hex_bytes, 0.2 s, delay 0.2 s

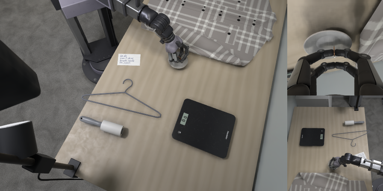R 187 908 596, 53 81 -25, 60 -14 79, 0, tips 18 -8 130, 18 5 130, -18 6 130, -18 -6 130. Camera 1725, -2 92 39, 100 3 0

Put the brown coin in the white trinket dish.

81F7EE8297F786C7FDFF9800800800800800800800800800800800800
